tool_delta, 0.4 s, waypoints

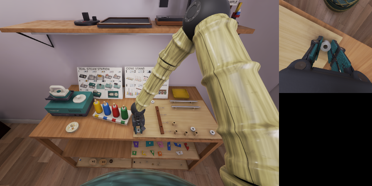R -8 714 411, 0 100 0, -99 0 -13, 27. Base. Camera 742, 0 66 75, 100 0 0

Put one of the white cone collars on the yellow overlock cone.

R484532385500500506490 B500500500
